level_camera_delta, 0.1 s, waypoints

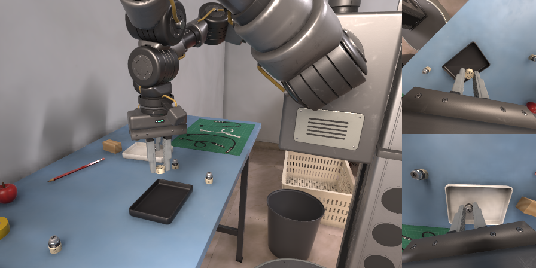R -152 339 798, 0 100 0, -100 0 0, 18. L -87 263 516, 0 100 0, -94 0 -34, 19. Base. Camera 370, 0 35 94, 100 0 0

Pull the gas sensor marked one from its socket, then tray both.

R500505500500500500482 L500500500500500500481 B501500500
